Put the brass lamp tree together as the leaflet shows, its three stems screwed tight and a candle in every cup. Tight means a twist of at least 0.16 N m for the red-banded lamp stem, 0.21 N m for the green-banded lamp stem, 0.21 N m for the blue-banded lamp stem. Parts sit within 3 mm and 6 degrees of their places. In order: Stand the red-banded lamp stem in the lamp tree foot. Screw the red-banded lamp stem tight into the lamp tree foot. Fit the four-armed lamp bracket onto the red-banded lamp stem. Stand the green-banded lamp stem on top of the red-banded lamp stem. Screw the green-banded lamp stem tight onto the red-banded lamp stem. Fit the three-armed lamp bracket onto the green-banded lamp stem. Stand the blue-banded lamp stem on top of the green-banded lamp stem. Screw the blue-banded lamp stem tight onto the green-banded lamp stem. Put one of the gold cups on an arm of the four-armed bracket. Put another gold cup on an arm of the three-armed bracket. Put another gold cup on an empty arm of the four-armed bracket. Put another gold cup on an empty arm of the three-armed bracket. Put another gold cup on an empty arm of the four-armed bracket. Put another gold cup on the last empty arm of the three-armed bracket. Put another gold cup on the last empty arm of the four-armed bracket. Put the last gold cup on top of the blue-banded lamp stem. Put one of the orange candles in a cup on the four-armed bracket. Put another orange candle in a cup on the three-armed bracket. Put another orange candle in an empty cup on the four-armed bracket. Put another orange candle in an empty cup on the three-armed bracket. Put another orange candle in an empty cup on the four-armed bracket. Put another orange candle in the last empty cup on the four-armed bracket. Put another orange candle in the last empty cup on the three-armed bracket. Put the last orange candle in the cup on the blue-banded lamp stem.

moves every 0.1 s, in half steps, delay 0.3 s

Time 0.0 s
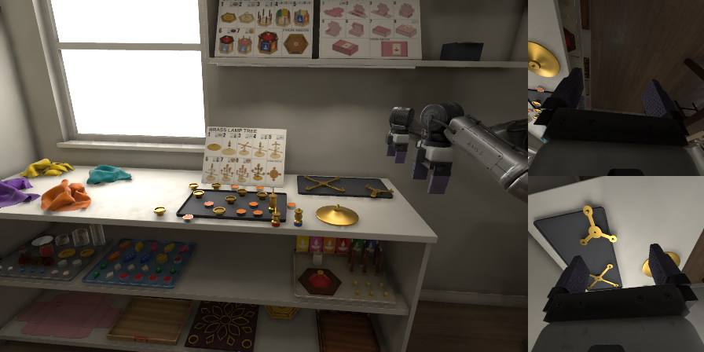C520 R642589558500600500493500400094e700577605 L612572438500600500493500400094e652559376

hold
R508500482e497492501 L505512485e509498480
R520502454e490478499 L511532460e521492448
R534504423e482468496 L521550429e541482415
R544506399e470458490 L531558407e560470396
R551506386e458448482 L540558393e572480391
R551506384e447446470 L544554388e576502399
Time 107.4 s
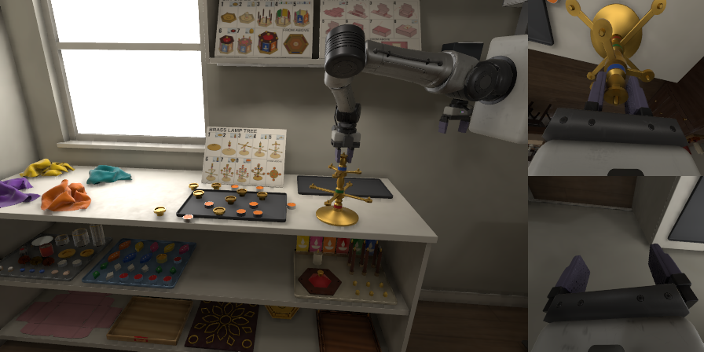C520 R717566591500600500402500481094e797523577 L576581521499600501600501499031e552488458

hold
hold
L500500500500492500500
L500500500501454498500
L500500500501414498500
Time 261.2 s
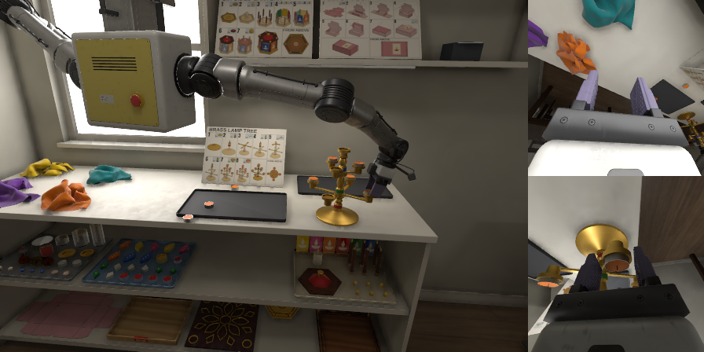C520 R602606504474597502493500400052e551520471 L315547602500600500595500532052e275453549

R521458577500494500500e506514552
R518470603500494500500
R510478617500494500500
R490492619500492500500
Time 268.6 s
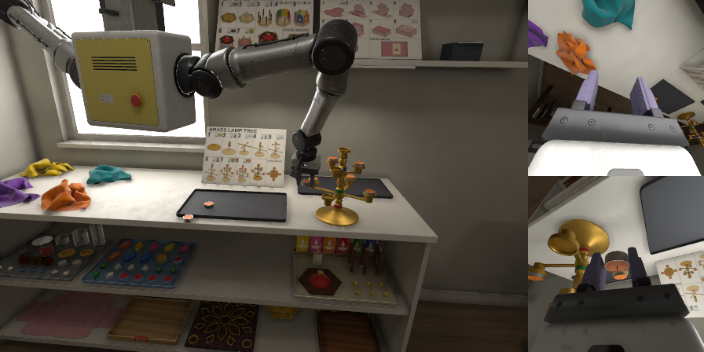C520 R548599501511597523410500543037e543485447 L315547602500600500595500532052e275452549

R534512486
hold
R502500501
hold
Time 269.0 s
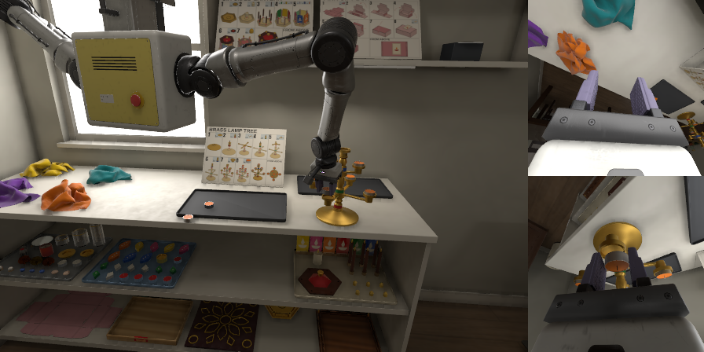C520 R559602495514597522417500556037e543485448 L315547602500600500595500532052e275452549

R500502500
R500506500
R500512500
R500512500500502500500
R500512500
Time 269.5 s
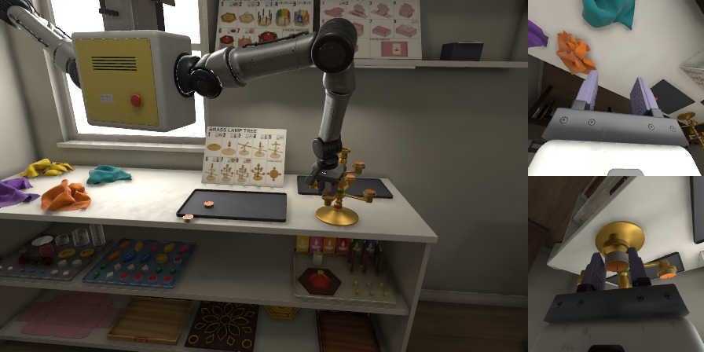C520 R559602495515597522417500555037e543485448 L315547602500600500595500532052e275452549

R500512500
R500512500
hold
R500502500
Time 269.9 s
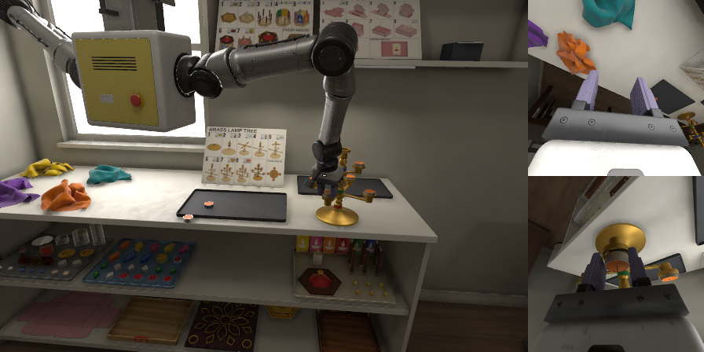C520 R559605495515597522417500556037e544488448 L315547602500600500595500532052e275452549

hold
hold
R500500500500500500515
hold
hold
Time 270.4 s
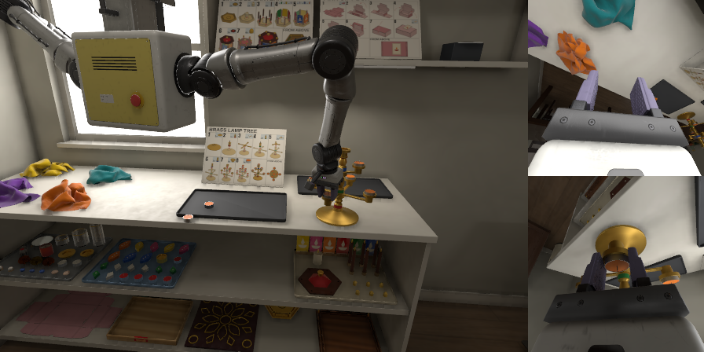C520 R559606495515597522417500556037e544489448 L315547602500600500595500532052e275452549

hold
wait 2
R493490502500496500500
R482472503500492500500
R459462510500484500500
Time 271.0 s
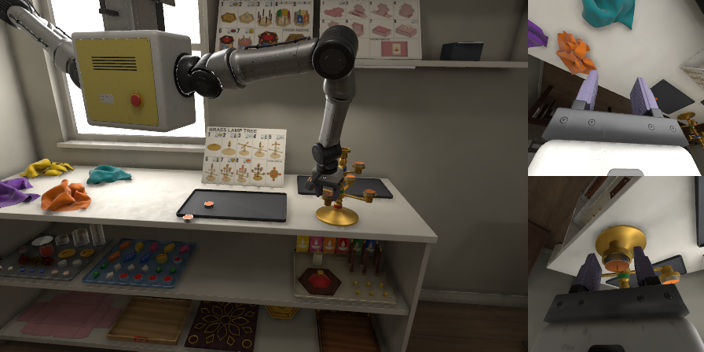C520 R559606495515597522417500556052e544489448 L315547602500600500595500532052e275452549

R430460519500474500500
R410472537499462502500
R401490558499452502500
R401510570500446500500
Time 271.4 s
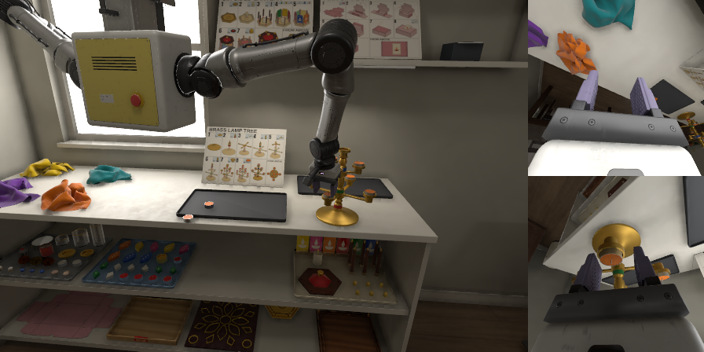C520 R550599497512597523411500546052e542483446 L315547602500600500595500532052e275452549

R403526577500440500500
R403536575500436500500
R399538570499434502500
R396536560499434502500
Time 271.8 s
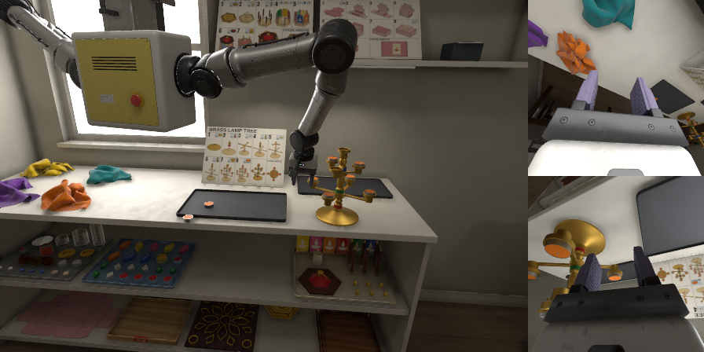C520 R532599509504597525401500514052e546491452 L315547602500600500595500532052e275452549

R391532554502432501500
R387530547502432501500
R384530539500432500500e498606563
R382530537500432500500
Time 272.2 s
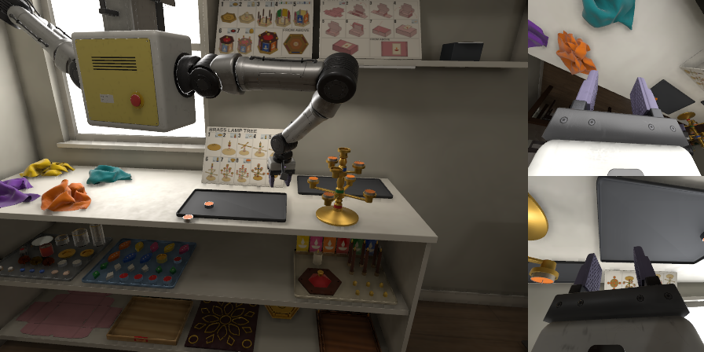C520 R510607524491597524406500466052e550512462 L315547602500600500595500532052e275452549

R384530533500432500500
R382532524500436500500
R382536520500440500500
R383540516500444500500
